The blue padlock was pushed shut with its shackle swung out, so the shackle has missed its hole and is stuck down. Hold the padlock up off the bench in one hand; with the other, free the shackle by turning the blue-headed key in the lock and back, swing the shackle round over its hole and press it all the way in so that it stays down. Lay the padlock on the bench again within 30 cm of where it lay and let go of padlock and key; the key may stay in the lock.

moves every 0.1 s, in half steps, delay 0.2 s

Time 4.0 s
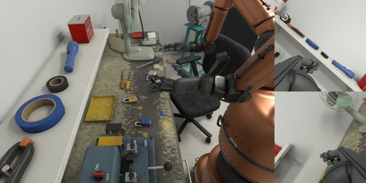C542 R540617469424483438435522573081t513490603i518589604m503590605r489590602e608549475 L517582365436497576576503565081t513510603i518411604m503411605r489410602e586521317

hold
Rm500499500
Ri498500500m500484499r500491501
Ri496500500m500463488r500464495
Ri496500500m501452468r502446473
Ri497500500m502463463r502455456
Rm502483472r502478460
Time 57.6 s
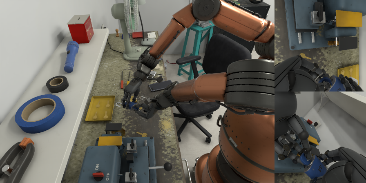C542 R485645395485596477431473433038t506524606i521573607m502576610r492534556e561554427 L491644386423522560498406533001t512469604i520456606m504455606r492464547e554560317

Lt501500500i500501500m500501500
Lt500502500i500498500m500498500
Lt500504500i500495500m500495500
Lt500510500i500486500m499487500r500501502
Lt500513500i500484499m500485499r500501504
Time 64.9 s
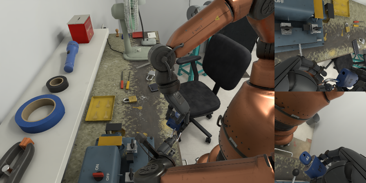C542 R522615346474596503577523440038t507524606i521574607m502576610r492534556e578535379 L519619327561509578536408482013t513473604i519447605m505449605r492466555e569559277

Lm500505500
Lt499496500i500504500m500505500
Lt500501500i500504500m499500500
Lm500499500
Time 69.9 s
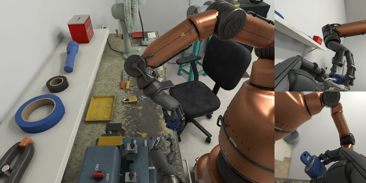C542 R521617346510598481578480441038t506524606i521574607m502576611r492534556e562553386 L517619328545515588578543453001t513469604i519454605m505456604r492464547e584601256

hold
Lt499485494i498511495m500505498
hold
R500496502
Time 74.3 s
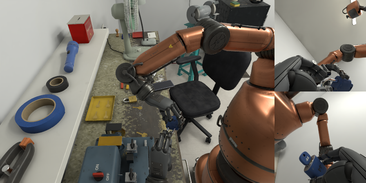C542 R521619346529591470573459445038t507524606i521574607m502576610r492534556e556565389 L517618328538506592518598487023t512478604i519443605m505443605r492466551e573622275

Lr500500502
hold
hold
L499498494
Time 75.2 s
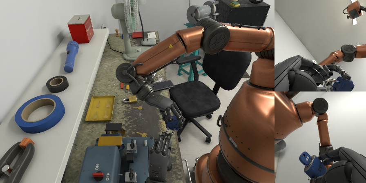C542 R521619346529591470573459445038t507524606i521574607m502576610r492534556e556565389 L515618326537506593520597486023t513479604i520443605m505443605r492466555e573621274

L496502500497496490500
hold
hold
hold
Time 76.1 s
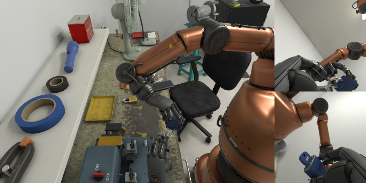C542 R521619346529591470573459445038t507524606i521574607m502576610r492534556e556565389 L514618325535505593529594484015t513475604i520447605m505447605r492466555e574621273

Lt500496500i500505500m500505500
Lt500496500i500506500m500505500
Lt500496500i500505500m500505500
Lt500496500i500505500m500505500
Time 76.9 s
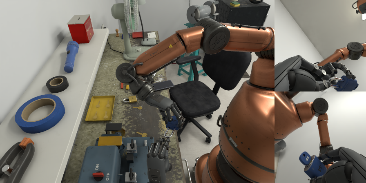C542 R521619346529591470573459445038t507524606i521574607m502576610r492534556e556565389 L514618325535505593529594484000t513466605i520457606m505458606r492466555e574621273

Lt502480491i497510495m499510494
Lt501490496i499505498m500505498r500500497
L502498502498502502500t501498500i500502500m501501500
L503496508496504501500t500500499i500501500m501500500r500500498
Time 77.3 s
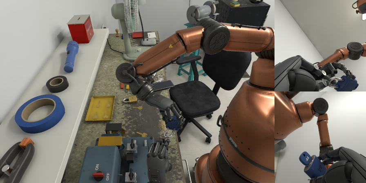C542 R521619346529591470573459445038t507524606i521574607m502576610r492534556e556565389 L514618325535505593529594484000t512462603i519459605m504460604r492466554e574621273

L504494515496504501500t500499499r500500498
L506496515496502501500r500499498
L508498513e507506495
L508498513
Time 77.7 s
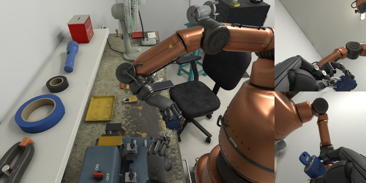C542 R521619346529591470573459445038t507524606i522574607m502576610r492534556e556565389 L514618327537507593528594482000t513465604i520458606m505459605r492466551e574620272

L508498513
L508500513t501484493i498508496m499506497r500500501
L510500515t503472485i496514493m498511493r499500500
L510500515t505466480i494517491m498514491r500499499
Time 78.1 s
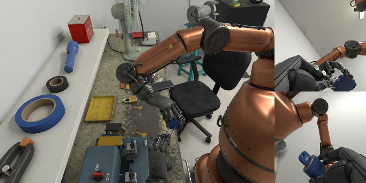C542 R521619346529591470573459445038t508524606i522574607m502576610r492534556e556565389 L516618329537508593528594481000t513465604i520459605m505460604r492465550e575621272

L508500513t504471483i494515492m499513492r500500498
L508502513t503476487i496513493m499510494r500499498
L505500507t503481491i496510495m499508496
L499500496t502486494i497507497m500506498
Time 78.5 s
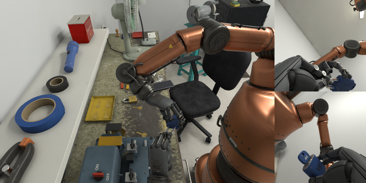C542 R521619347529591470573459445039t510524607i522574607m503576610r492534556e556565389 L517618330537508593528594481000t513462603i520461605m505462603r492465549e576622271

L492498485t501491497i498504498m500503499r500501501
L483498472t500496499i498501500m500501500r500501502
L480498465t499499500i499500500m499498501r500501504
L482498466t500493498i498503499m500501499
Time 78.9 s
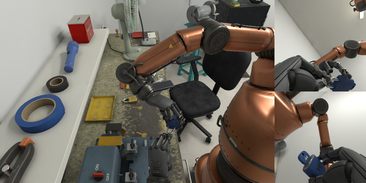C542 R521619346529591470573459445038t508524607i522574607m502576610r492534556e556566389 L515618328537508592528594481000t513463604i521460605m506461604r491465549e574621272

L487498474t500495498i498503499m500501499
Lt500493498
L500498498i498503499m499502499
Lt500492497i498505498m499503498
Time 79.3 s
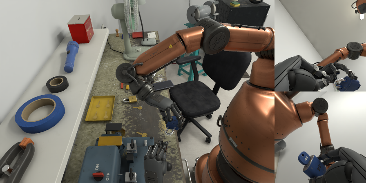C542 R521619346528591470573459445038t508524606i521574607m502576610r492534556e556566389 L512618322537508592528594481000t513463604i520459605m505460604r491465552e571619275

Lt500495498i499503499m500502499r500500498
Lt500500499i500502499m501500500
Li500501499m500499500r500500499
Lm499499500r500500501
Lt500497499m499500500
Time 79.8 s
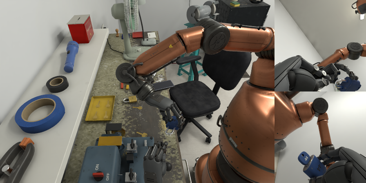C542 R521619346528591470573459445038t508524606i521574607m502576610r492534556e556566389 L512617322537508592528594481000t513464604i520459605m505460605r491465551e571619275

R500498502 L500498500t500498499i500499500m500499500
R499506508502500500500 L499498496t500508501i503490503m500489503r500500501
R498516520502502500500 L495496489t500524502i503474503m501476503r500501503
R496530536504502502500 L494488485500504500500t500533500i501466501m500468501r500501503
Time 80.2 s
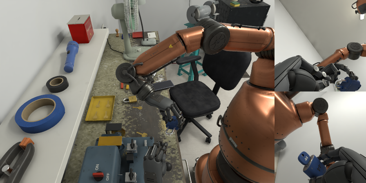C542 R521619346528591470573459445038t508524606i521574607m502576610r492534556e556566389 L512617322537508592527594481000t512464604i520460605m505459604r491465552e571619275

R494540550505504505500 L494476485500508500500t500528499i501470499m500477499r500501503
R493552558507504507500 L497462490500508500500i498484497m500484498
R492558564509504507500 L501454492500508500500i498493498
R492560565509504507500 L503460488500502500500t500502500
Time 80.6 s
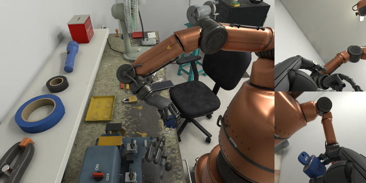C542 R520626355526593473572463442038t508524606i521574607m502576610r492534556e555566393 L510614318540508591527594480055t513495604i522427607m505428606r491466555e568616277

R492558565507504507500 L506474487500496500500t500500501m500499500
R492558567507504507500 L506488485500492500500
R490558565509506507500 L505496489500492500500
R492560565509508507500 L503500494500494500500
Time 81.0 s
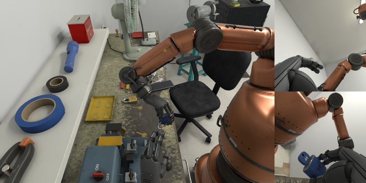C542 R518640369520595478572470438038t508524606i521574607m502576610r492534556e554570398 L511607316541508591527594480063t512499604i520423606m505423605r491467556e570613273

R492560567509512507500 L502500498
R490556567507516507500
R492556565507518507500
R492560565509520507500
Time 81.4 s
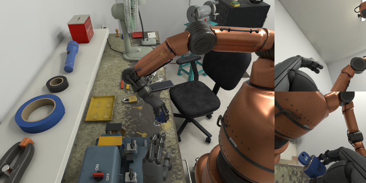C542 R515653384514598483569478431038t508524606i521574607m502576610r492534556e552574404 L511607315537508592528594480062t512498605i520423606m505423606r491467556e572613271

R492560565509520507500
R492558567509520507500
R492556565507520507500
R491554555507518507500
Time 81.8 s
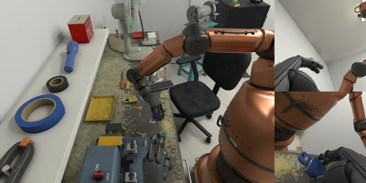C542 R513667398507599487559486420038t508524606i521574607m502576610r492534556e551580412 L511607315537508592528594480062t512498605i520423606m505423606r491467556e572613271

R492548545505514505500
R496540532504510502500
R500532520502506502500
R499526508
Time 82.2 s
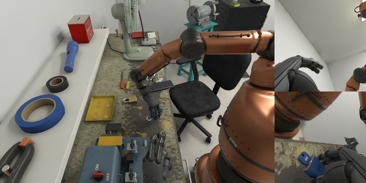C542 R512679410502600492549492413038t508524606i521574607m502576610r492534556e551588417 L511607315537508592528594480062t512498605i520423606m505423606r491467556e572613271

R500522502
R500520498
R502516500
R502512500
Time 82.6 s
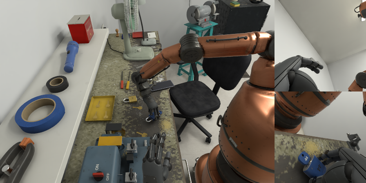C542 R511685412501600492548493412038t508524606i521574607m502576610r492534556e551594418 L511607315537508592528594480062t512498605i520423606m505423606r491467556e572613271

R500506500
hold
hold
hold
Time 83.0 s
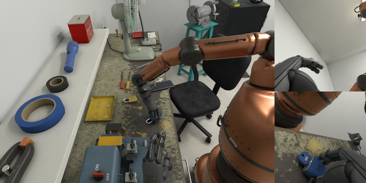C542 R511687412501600492548493412038t508524606i521574607m502576610r492534556e552596419 L511607315537508592528594480062t512498605i520423606m505423606r491467556e572613271

R500500500
R500502500
hold
hold
Rt497488499i500505500m500502500
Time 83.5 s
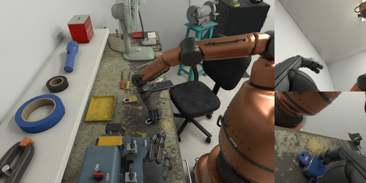C542 R511687412501600492548493412038t508524606i521574607m502576610r492534556e552596419 L511607315537508592528594480062t512498605i520423606m505423606r491467556e572613271

Rt496483499m500503500
Rt496479498i499509498m500505498
R502502500t497479497i499504499m501503498
Rt498483496i500505498m501501498
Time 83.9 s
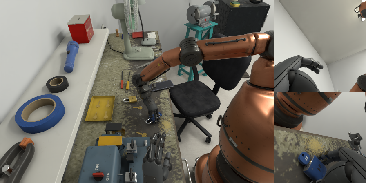C542 R511688412501600492548493412056t504511606i521580607m502579610r492534556e552596419 L511607315537508592528594480062t512498605i520423606m505423606r491467556e572613271

Rt499493498i499505499
Rt500501500m500500499
Rt500505501i498505498m501501498
Rt500505501i498505498
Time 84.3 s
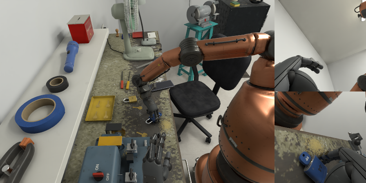C542 R511688412501600492548493412072t503497603i520584606m503580608r492534556e552596419 L511607315537508592528594480062t512498605i520423606m505423606r491467556e572613271

Rt500504500i499503499m501501498
Ri499498500
Ri499497501m500500499
R500496500i499498500
R500488500i500498500
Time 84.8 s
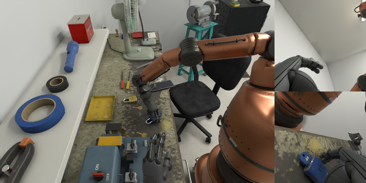C542 R511688412501600492548493412067t503503603i518585605m504581606r492534556e552596419 L511607315537508592528594480062t512498605i520423606m505423606r491467556e572613271

R500478500i500499500
R500464500i500497500e500460500
R500452500e502448500
R502436500e502436496
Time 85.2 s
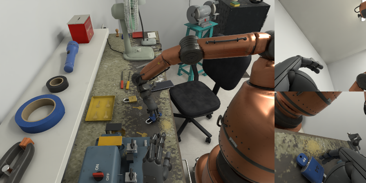C542 R511683412501600492548493412066t503503603i518583605m504581605r492534556e551592419 L511607315538508592528594480062t512498605i520423606m505423606r491467556e572614271

R500424500e504432497
R502432500
R500446500
R500470500
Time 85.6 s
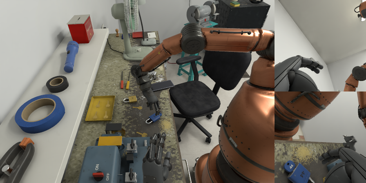C542 R511669412501600492548493412065t503503603i518581605m504581605r492534556e552578418 L511607315538508592528594480062t512498605i520423606m505423606r491467556e572614271

R500490500
hold
hold
hold
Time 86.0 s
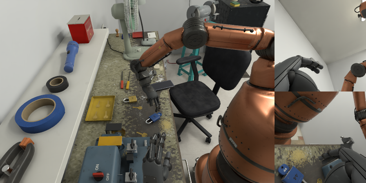C542 R511665412501600492548493412065t503503603i518581605m504581605r492534556e552575418 L511607315537508592528594480062t512498605i520423606m505423606r491467556e572614271

hold
hold
hold
hold
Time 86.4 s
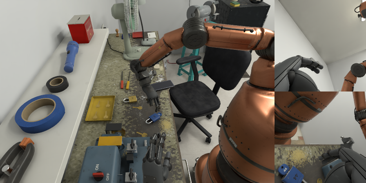C542 R511665412501600492548493412065t503503603i518581605m504581605r492534556e552575418 L511607315537508592528594480062t512498605i520423606m505423606r491467556e572614271

hold
hold
hold
hold
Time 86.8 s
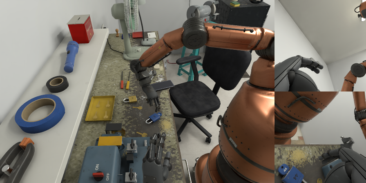C542 R511665412501600492548493412065t503503603i518581605m504581605r492534556e552575418 L511607315537508592528594480062t512498605i520423606m505423606r491467556e572614271

done
